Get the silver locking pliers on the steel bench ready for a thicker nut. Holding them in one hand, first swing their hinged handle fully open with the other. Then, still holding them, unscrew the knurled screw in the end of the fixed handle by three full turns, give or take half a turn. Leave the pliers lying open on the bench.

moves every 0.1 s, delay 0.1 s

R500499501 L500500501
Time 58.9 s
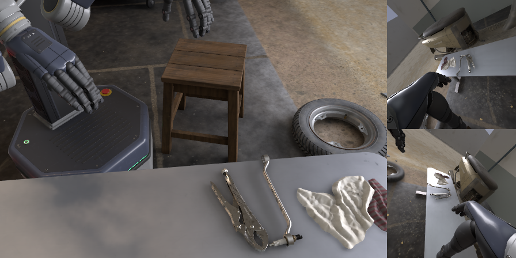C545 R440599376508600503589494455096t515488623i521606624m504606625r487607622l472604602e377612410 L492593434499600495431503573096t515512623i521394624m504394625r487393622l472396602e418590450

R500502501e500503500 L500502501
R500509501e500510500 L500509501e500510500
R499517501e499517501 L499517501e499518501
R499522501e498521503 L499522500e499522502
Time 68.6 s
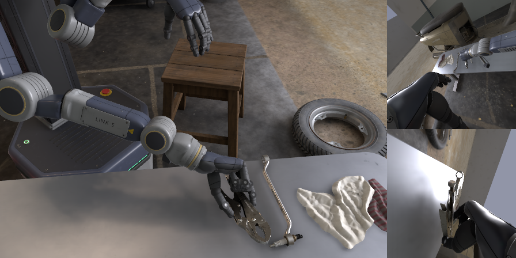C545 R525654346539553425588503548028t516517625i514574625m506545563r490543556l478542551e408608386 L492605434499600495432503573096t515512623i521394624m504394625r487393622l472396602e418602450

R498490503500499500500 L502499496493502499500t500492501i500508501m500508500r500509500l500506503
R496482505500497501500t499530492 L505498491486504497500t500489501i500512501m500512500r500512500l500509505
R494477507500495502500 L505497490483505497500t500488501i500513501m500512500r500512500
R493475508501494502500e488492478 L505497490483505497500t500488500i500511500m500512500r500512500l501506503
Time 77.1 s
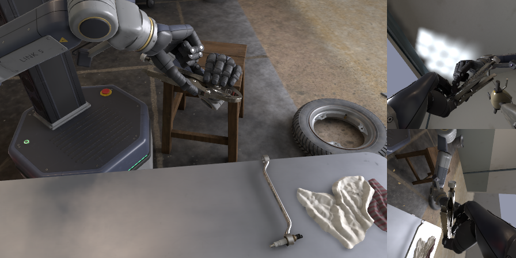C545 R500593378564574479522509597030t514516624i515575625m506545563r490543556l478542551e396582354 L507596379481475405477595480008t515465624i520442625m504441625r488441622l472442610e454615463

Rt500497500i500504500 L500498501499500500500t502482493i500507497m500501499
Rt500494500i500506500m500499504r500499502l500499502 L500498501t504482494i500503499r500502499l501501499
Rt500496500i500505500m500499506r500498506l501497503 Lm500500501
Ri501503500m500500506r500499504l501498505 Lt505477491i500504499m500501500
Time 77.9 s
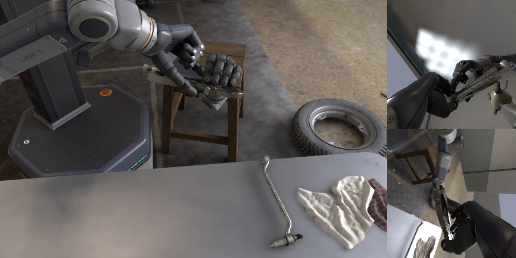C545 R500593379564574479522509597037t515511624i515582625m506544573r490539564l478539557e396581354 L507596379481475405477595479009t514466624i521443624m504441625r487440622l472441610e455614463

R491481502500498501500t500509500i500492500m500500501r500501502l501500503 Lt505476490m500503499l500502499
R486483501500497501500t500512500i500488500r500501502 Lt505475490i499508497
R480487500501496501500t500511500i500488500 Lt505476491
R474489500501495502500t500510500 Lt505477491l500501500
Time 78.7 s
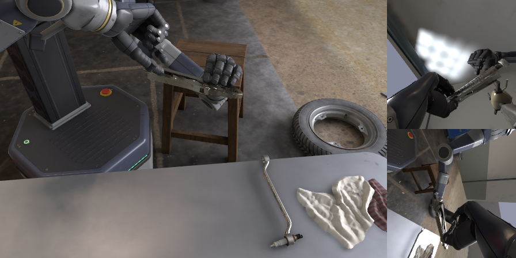C545 R481583378563577489510507599015t515526624i515566625m506544574r490540566l479539559e386580350 L507596379481475405477595479009t515466624i521443624m504441625r487440621l472442609e455615463

Rt500504499i500496499m500500501r500500499l500501500 Lt505477491
Rt500510497i501490497m500500498r500500498l500500499
Rt499496502i499506502m500500501r500500501l500500501
R500502503497499500500
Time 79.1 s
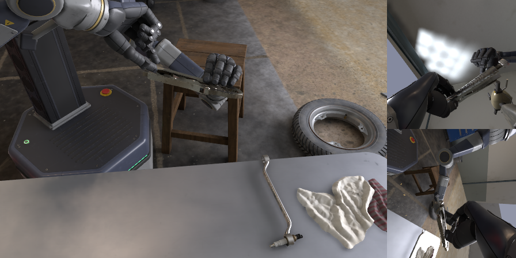C545 R481583378562577489509506599002t515534622i516558623m506543573r490540565l479539559e386580350 L507596379481475405477595479008t515466624i521443624m504441625r487440621l472442609e455615463

R499506505490499499500i499507502 Lt505476490
R498508507487499499500
R498508506488499499500
R498509504490499499500
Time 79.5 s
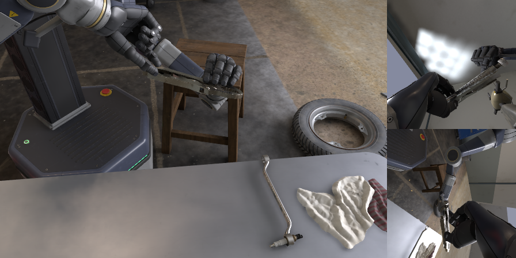C545 R480586380563575480508520598011t515528625i515565626m506544574r490540566l479539560e386579350 L507596379481475405477595479008t515465624i521443624m504441625r487440621l472442609e455615463

R498509502492500500500 Lt506475490i499509497m500503499
R498508501495500500500
R498508500
R497505497
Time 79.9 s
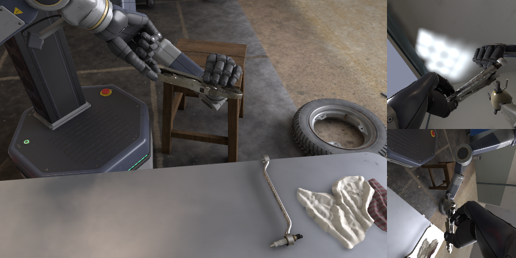C545 R480590380564572473507530595011t515528625i515565626m506544574r490540566l479539560e385579350 L507596379481475405477595479008t515465624i521442624m504441625r487440621l472442609e455615463

R497500494500499500500 Lt505477491
R497497491e496495498
R498496490500499500500
R498495489500498501500 Lt505478491i500508497m500502499
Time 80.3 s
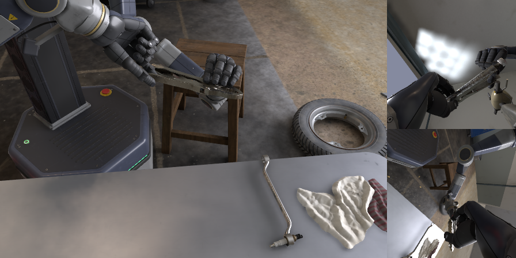C545 R479590376564572474506530595011t515528625i515566626m506544574r490540566l479539560e383579349 L507596379481475405477595479008t515465624i521443624m504441625r487440621l472442609e455614463

R498495488501498501500
R499495488500498500500
R499495489500497501500
R499495489
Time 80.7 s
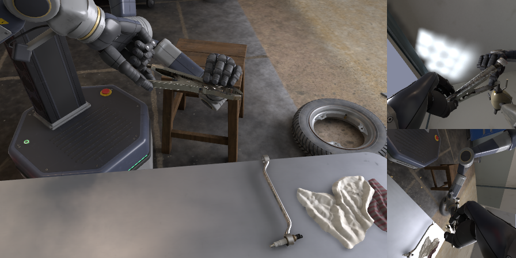C545 R478588370564573477502529596012t515528625i515566626m506544574r490540566l479539560e382577349 L507596379481475405477595479008t515465624i521443624m504441625r487440621l472442609e455614463

R500496491500498501500
R501497492500498500500
R501497493500498500500
R501497493500498501500
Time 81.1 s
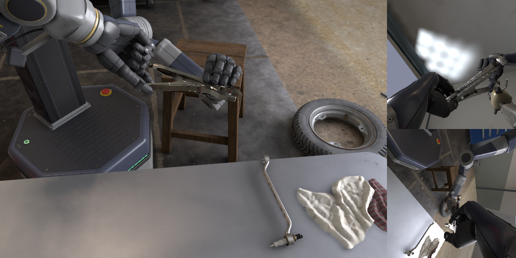C545 R478587367564574479499528596012t515528625i515566626m506544574r490540566l479539560e383576348 L507596379481475405477595479008t515465624i521443624m504440625r487440622l472442609e455614463

R502497494500498501500
hold
R500499500
R500495501500500500500
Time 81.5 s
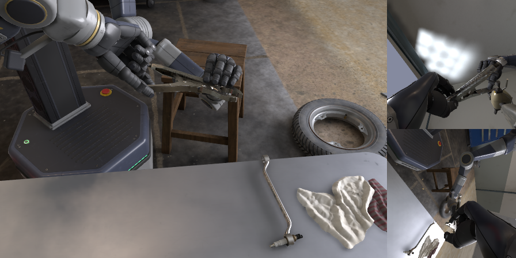C545 R479586364564574480497528596012t515528625i515566626m506544574r490540566l479539560e384575348 L507596379481475405477595479008t516465624i521443624m504441625r487440621l472442609e455614463

R501487503
R499482507 Lt505477491m500502500r500501500
R493479512e500489496
R491483512
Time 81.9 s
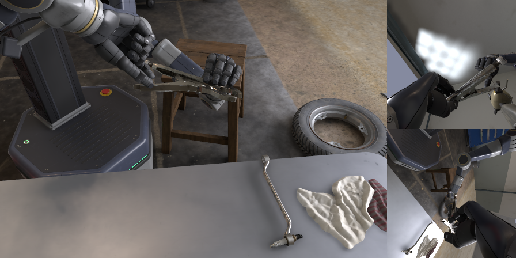C545 R478580367564574480497528596012t515528625i515566626m506544574r490540566l479539560e385571347 L507597379481475405477595479008t516465624i521442624m504440625r487440622l472442609e455615463

R494492506
Lt505478491r501503499
hold
Lt504479492i499507498
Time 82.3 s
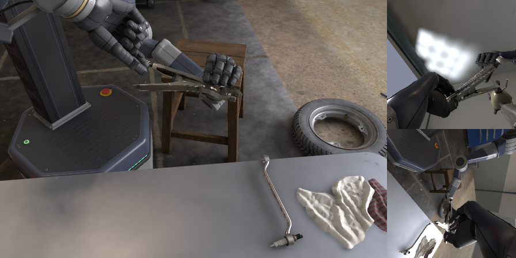C545 R477578368564574480497528596012t515528625i515566626m506544574r490540566l479539560e385570347 L507596379481475405477595479008t516465624i521443624m504440625r488440622l472442609e455615463

Rt500499500i500502500m500500501
Rt500490501i500512502m499500511 Lr500502499
Rt500476502i502525502m498514535
Rt500468500i505531500m498544547
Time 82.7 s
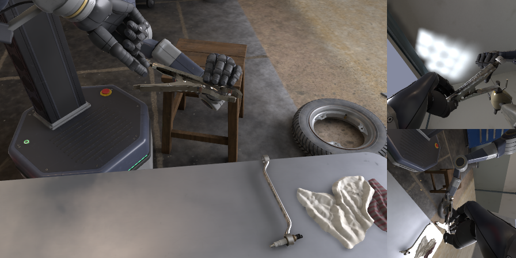C545 R477578368564574480497528596021t515522626i515573627m506543582r490540566l479539560e385570347 L507596379481475405477595479009t515465624i521442625m504440625r488440622l472442609e455615463

Rt501470496i505525497m499558536
Ri506516497m502541515
Rt500492498m502522501
Rm502510499
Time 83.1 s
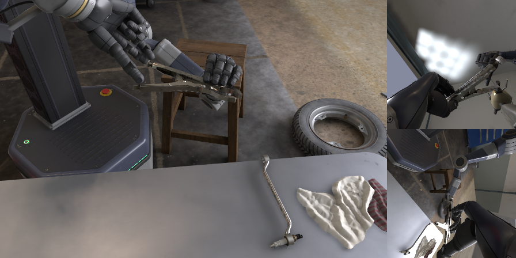C545 R477578368564574480497528596096t515489623i523604625m506600626r490540566l479539560e385570347 L507596379481475405477595479009t515465624i521442625m504440625r488440622l472442609e455615463

hold
hold
R499500509501501496500t500508501i501492500m500490500 L503498500502499503500t504481492r500501500
R498501516501502492500t500516501i501488500m500487500 L506498500504498505500
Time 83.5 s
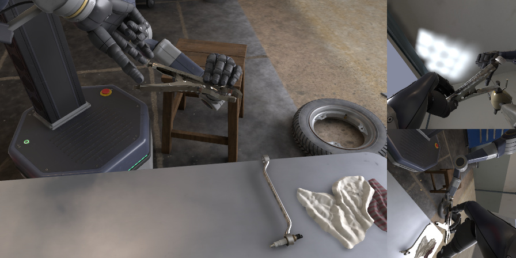C545 R477578369564574480497528596096t515488623i523604625m507606625r490540566l479539560e385570347 L507596379481475405477595479009t515465624i521442625m504440625r488440622l472442609e455615463

R497500518501503490500t500515501i500488500m500487500 L507499500505498506500t504481493i500506498
R497499518502503490500t500512500i500489500m500488500 L508499500505498506500t504479492i500507498r500502499
R497499518502503490500t500512500i500487500m500488500 L508499500505498506500t505477491i500508497r500503499
R497498518501503490500t500513500i500488500m500488500 L508499501505498507500
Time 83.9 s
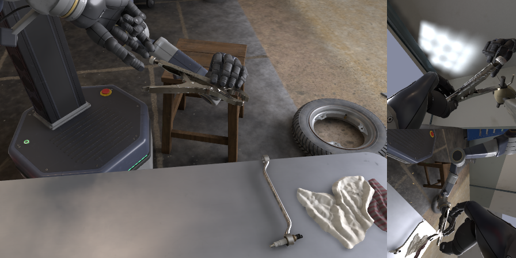C545 R476578376574564479505525597066t515506624i524587625m506588625r490540566l479539560e380578349 L510597378486481403470594486009t515465624i521442625m504440625r487440622l472442609e452616465

R499498517501503491500t500512500i500488500m500488500 L508499501505498507500
R502499517502503491500t500510500i500489500m500488500 L508498500505498506500t504478492
R505502516502504491500t500508500i500495500m500495500e495516509 L507499500505498506500t504478491
R508504516502504491500t500502500i500496500m500495500 L507499500504498506500
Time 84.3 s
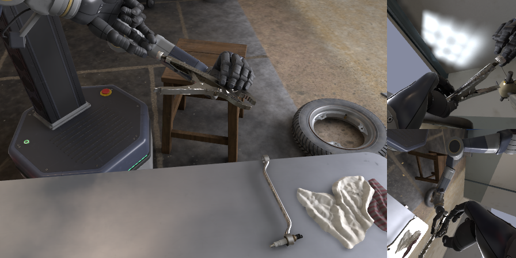C545 R477577384581553476515521597035t515522625i524571625m506572625r490540566l479539560e376588353 L515597378491489401460591493008t515465624i521442625m504440625r487440622l472442609e449618468

R509504516501504491500i500499500m499500500 L507498500504498506500
R510504515501504491500t501506498i500495499m500496499r500500499l500500499 L508498500505498507500
R518507508502503494500t500502500i500499500m500498500r500499500l501500500 L508498500505497507500
R526510501507503497500t500507498i500497499m500496499r500500499l500500499 L507498500505497506500t504479492
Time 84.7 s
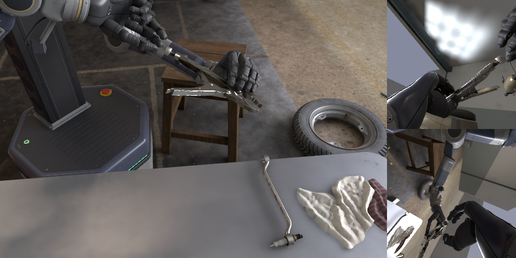C545 R482579389586544472522517596029t515525624i524568625m506570625r490540566l478539559e376593357 L518597378494494400453588498008t515465624i521442625m504440625r487440622l472442609e448618469

R519507499521510493500t500498501i500501501m500501501r500500501l500500501 L505498501503498504500
R506502501536519488500m500501501 L502498501501500502500
R499499501544523486500t500497501 L499498501
R499498501545523485500
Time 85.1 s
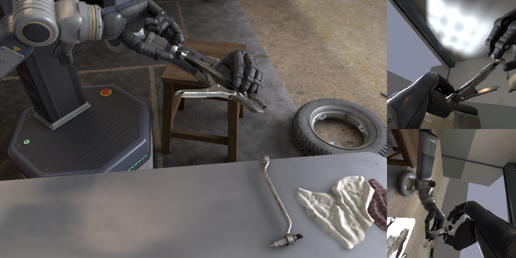C545 R489582389585544473541476588030t515524624i524569626m506569626r490540566l478539560e376606368 L520598378496498400449586501008t515465624i521442625m504440625r487440622l472442609e447619470

R500499501544523485500
R499500501542522486500
R499500501534517489500
R499499501524513492500
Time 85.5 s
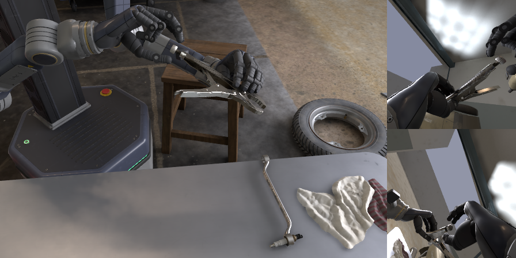C545 R488582388586544473551423537030t515524624i524569626m506570626r490540566l478539560e372623403 L520598378496498400449586500008t515465624i521442625m504440625r487440622l472442609e447619470

R499500501520511494500
R499500501519510494500
R500500501518510494500
R500500501517509494500
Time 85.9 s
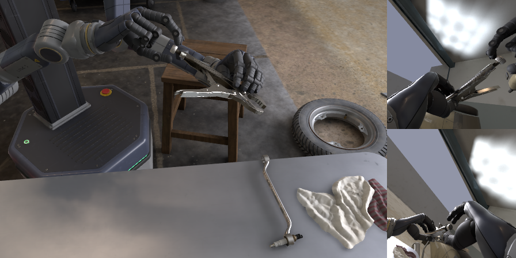C545 R489582388585544473546411499030t515524624i524569626m506570626r490540566l478539560e370625417 L520598378496498400449586500008t515465624i521442625m504440625r487440622l472442609e447619470

R499500501515508495500
R499499501515508495500
R499499500515508495500
R499499500515508495500
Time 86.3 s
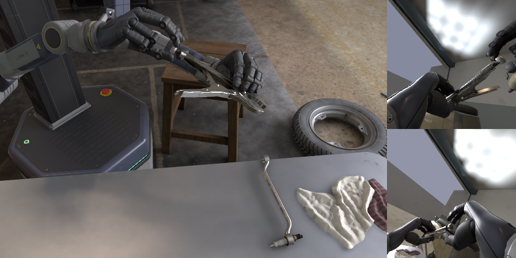C545 R489582389585544473538411474030t515524624i524569626m506570626r490540566l478539560e370625418 L520598378496498400449586500008t515465624i521442625m504440625r487440622l472442609e447619470

R499499500518509494500
R499499500524513492500
R499498500529516491500
R499497500533517489500
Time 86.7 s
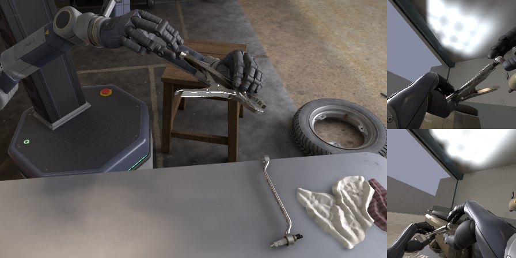C545 R489582389585544473520423439030t515524624i524569626m506570626r490540566l478539560e375625411 L520598378496498400449586500008t515465624i521442625m504440625r487440622l472442609e447619470

R499499500537519488500
R499500500541521487500
R500499500544523487500
R500499501545523487500
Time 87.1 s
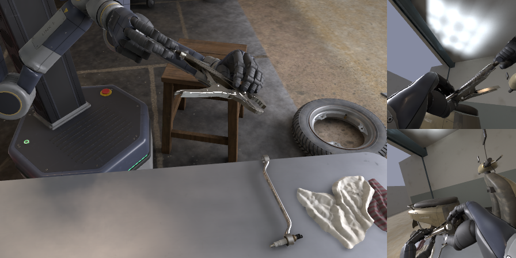C545 R488582388586543473489464408030t515524624i524569626m506570626r490540566l478539560e390622402 L520598378496498400449586500008t515465624i521442625m504440625r487440622l472442609e447619470

R500499502546523486500
R499500501543521487500
R499500501535518490500
R499499500529515492500e523488520
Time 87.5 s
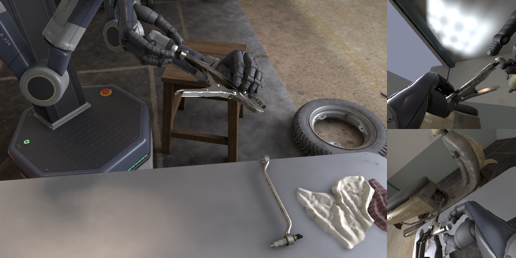C545 R488582388586543472455536418030t515524624i524569626m506570626r490540566l478539560e415611405 L520598378496498400449586500008t515465624i521442625m504440625r487440622l472442609e447619470

R499498500527513492500e518492536
R499499501527513492500e516491548 Lt504480492i499507497r500502500l501502499
R499499500528515491500e516486550
R499500499529516491500e516480546 Lt505479492
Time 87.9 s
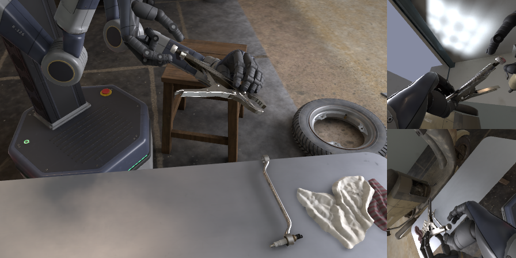C545 R489581389586544473449567446030t515524624i524569626m506570626r490540566l478539560e421608419 L520598378496498400449586500009t515465624i521442625m504440625r487440622l472442609e447619470

R499500499533517490500e519472545 Lt505477491i500508497m501503498r500503499l501501500
R499500500538520488500e521464543 Lt505476490i500509497
R499500501529515491500e515471529
R498500500512506496500 Lt504475490i499510497
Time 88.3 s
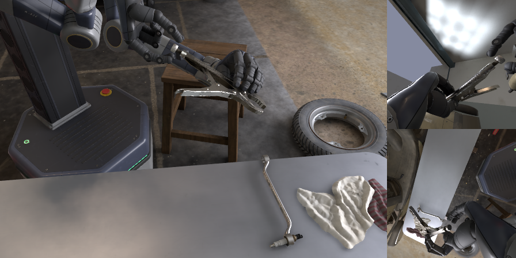C545 R489581389586544473456589504030t515524624i524569626m506570626r490540566l478539560e430594441 L520598378496498400449586500008t516465624i521442625m505441625r487440622l472442609e447619470

R498500499 Lt504475489m500504499r501503499
Li499510496
Lt505477490m500503499
Lt504478491i500509497
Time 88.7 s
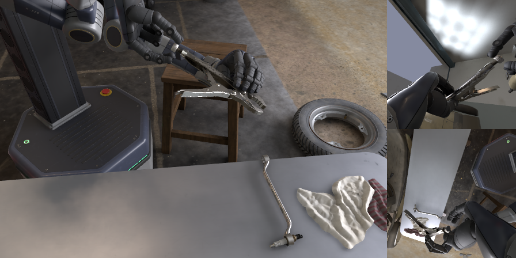C545 R489582389586544473456590506030t515524624i524569626m506570626r490540566l478539560e430593442 L520598378496498400449586500008t516465624i521442625m505441625r487440622l472442609e447619470

L499498500t504479492
R498499499 Ll500501500
L498498499t504480492i499508497m500502499
hold
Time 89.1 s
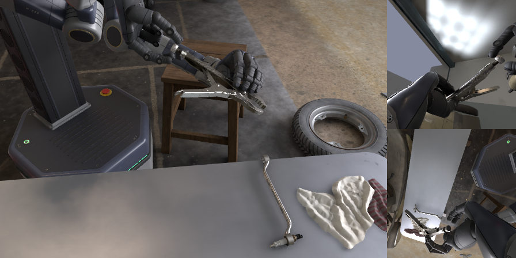C545 R488582388586544473456590506030t515524624i524569626m506570626r490540566l478539560e431594441 L520598378496498400449586500008t516465624i521442625m505441625r488440622l472442609e447619470

L499498500t504481492i499507497r500502499
hold
R499498500501501500500e503495503 Lt504479492i500508497
R500495498504502501500e508484509 Lt505476491i500509497m500503499l501502499
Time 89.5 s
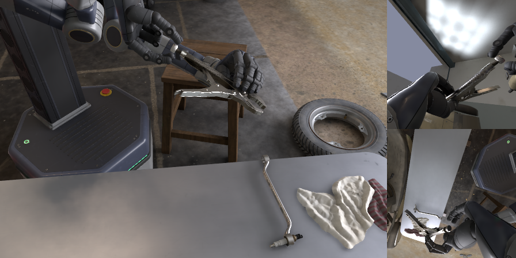C545 R488581388586544473456590507030t515524624i524569626m506570626r490540566l478539560e431593442 L520598377496498400449586500008t516465623i521442625m505441625r487440622l472442610e447619470

R501494498506502502500e511477511 Lt505474489i500510496r500503499
Re507485506 Lt505475489
Lt504477490l500501500
R499499501
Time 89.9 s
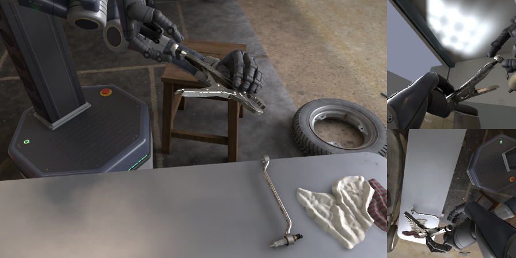C545 R489580388584547474455588513030t515524624i524569626m506570626r490540566l478539560e434587445 L520598377496498400449586500008t516465624i521442625m504441625r487440622l472442609e447619470

Rt500505500i500493500m500494500 Lt504477491
Li499509497
Rt500505500i500493499m500494499
Rt500504500i500493499m500494499 Lt504478491
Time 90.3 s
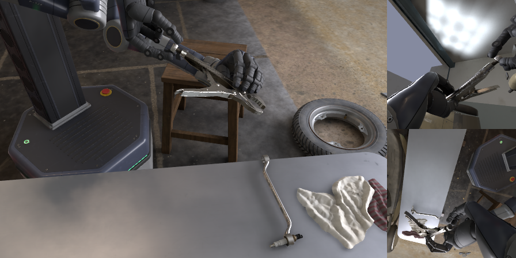C545 R489580388584547474455588513020t515529624i524563626m506564626r490540566l478539560e434587445 L520597377496498400449586500008t516465624i521442625m504441625r487440622l472442609e447619470

Rt500504500i500494500m500495500 Lt504479492m500502499
Rt500504500i500496500m500496500 Lt504480492i499509497
Rt500504500m500496500 Li499508497
Rt500501500m500499500
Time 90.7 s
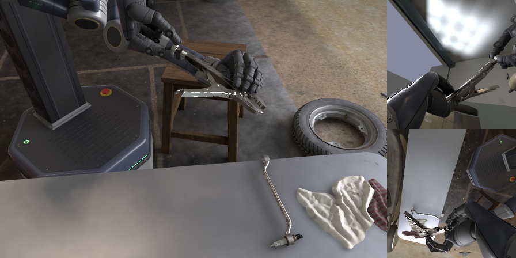C545 R489580388584547474455588513010t515533625i524557626m506558625r490540566l478539560e434587445 L520598377496498400449586500008t516465624i520442625m504440625r487440622l472442609e447619470

Rt500505498i499496499m500498499r500500498l501500498
Rt500509497i499494498m500497498r500500497l501500497
R499499500494497502500t501510497r500500497e498501503
R499499500477487507500m500497498r500500497l501500497e489505515
R499500501461478512500t501509497i499494498m500496498r500500497e476514526
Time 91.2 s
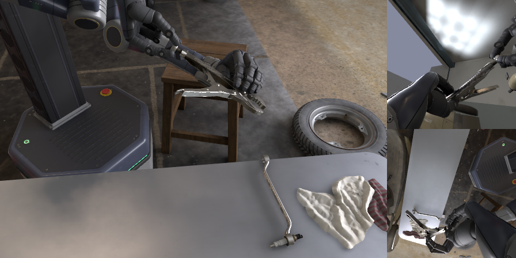C545 R489580387584547474450587495008t515534624i524556625m506557625r490540563l479539557e432588448 L520598377496498400449586500008t516465624i520442625m504440625r487440622l472442609e447619470

R499499501454475514500t501510497i498494498m500495498r500500497l500500498e468527519
R498499500452474514500t501512496i498493497r500500497l500500498
R499499500453474514500t501513496m499494498l500500498 Lt504479491i500509497
R499499500453475514500r500501497l500501498e457546477
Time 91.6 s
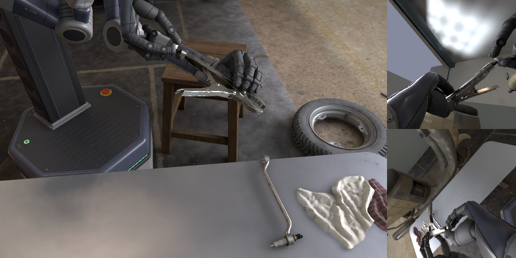C545 R489580388584547474449553432007t515534624i524556625m506557624r490540560l479539554e421598451 L520597378496498400449586500008t516465624i520442625m504440625r487440622l472442609e447619470

R499499501453475514500l500501498
R499499501454474514500l500501498 Lt504478491
R498500500454474514500r499501499
R498500500454474513500
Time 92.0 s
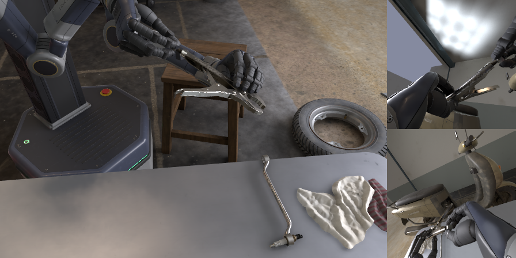C545 R489580388584547474485474405006t515535624i524556625m506557625r490541557l479541552e395620434 L520597377496498400449586500008t516465623i521442625m504440625r487440622l472442609e447619470

R499500500454474513500
R499500500457476512500r500501499l500501499
R499500500465481510500
R499499500473485508500
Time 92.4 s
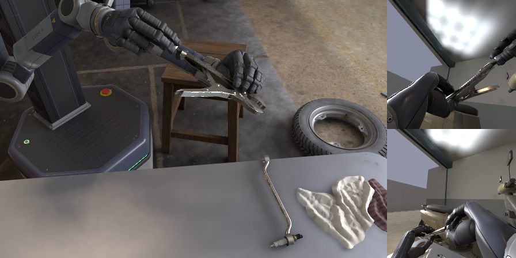C545 R489580388584547474524424440006t515535624i524556625m505556625r490542556l478541551e377625422 L520598377496498400449586500008t515465623i521442625m504440625r487440622l472442609e447619470

R499499500476486507500
R499500500477487506500
R499499500480489505500
R499499500482491505500
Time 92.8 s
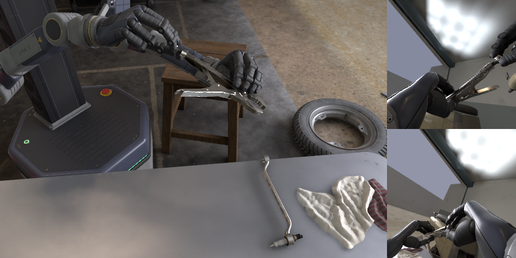C545 R489580388585547474540413471006t515535624i524556625m505556625r490542556l478542551e373625420 L520598377496498400449586500008t515465623i521442625m504440625r487440622l472442609e447619470

R500499500483491505500
R500499501483491505500
R499500501483490505500
R499500501479488507500
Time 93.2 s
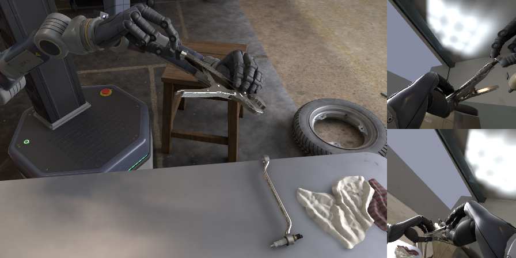C545 R489580387584547474548412499006t515535624i524556625m505557625r490542556l478542551e374625420 L520598377496498400449586500008t516465623i521442625m504440625r487440622l472442609e447619470

R500499501474486508500e519499494
R500498502472484508500
R500499501467481510500
R500499502460477512500
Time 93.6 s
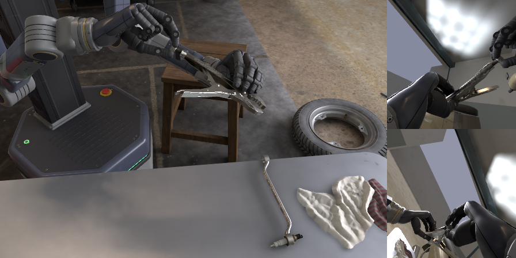C545 R489580387584547474554427542006t515535624i524556625m505556625r490542556l478542551e381625418 L520597377496498400449586500008t516465623i521442625m504440625r487440622l472442609e447619470

R500499501455475514500
R499500501453474515500
R499500500453474515500
R499499500453474515500
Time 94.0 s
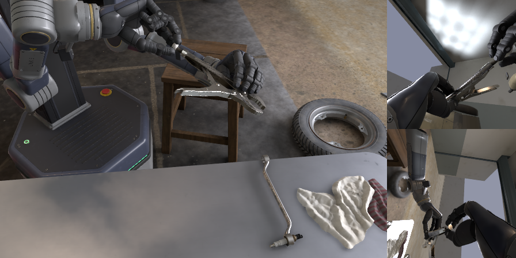C545 R489580388585546474532494595006t515535624i524556625m505557625r490542556l478542551e405616403 L520598377496498400449586500008t516465623i521442625m504440625r487440622l472442609e447619470

R500499500453474515500
R500499501454475515500
R499499500457477515500
R499498501461479513500e512473468
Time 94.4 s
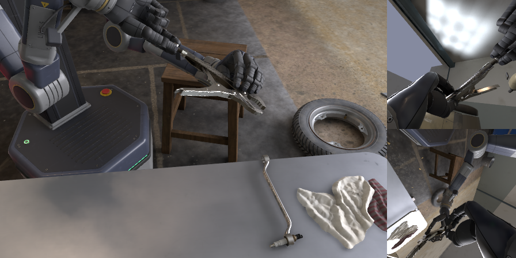C545 R489580388584547474491561579006t515535624i524556625m505556625r490542556l478542551e417604389 L520598377496498400449586500008t516465623i521442625m504440625r487440622l472442609e447619470

R500498501465480511500e501470457
R499499501464480511500e496461450
R499500501460478512500e497452453 Lt503478491i500510496r501503499
R499501501457476514500e501446461
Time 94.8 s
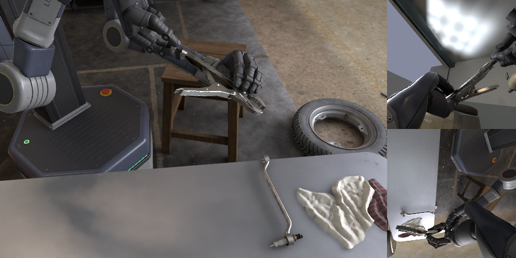C545 R489580388585546473460588525006t515535624i524556625m505556625r490542556l478542551e417587369 L520597377496498400449586500008t516465623i521442625m504440625r487440622l472442609e447619470

R500500502456475514500e503437468
R499500501467482511500e502449479
R498500500485492505500
hold
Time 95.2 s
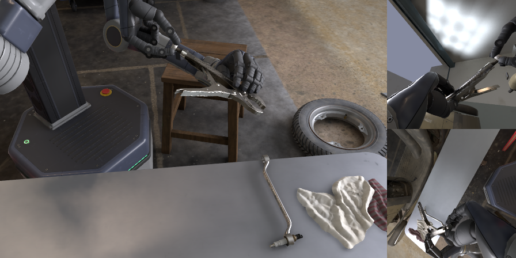C545 R489580388584546473447580472006t515535624i524556625m505556625r490542556l478542551e418567360 L520597377496498400449586500008t515465623i521442625m504440625r488440622l472442609e447619470

Rt500510497i499494499m500496498r500501499 Lt504477490i499510496
Rt500508498i499495499
hold
Rm501497498 Lt504476490
R501500502t500509497
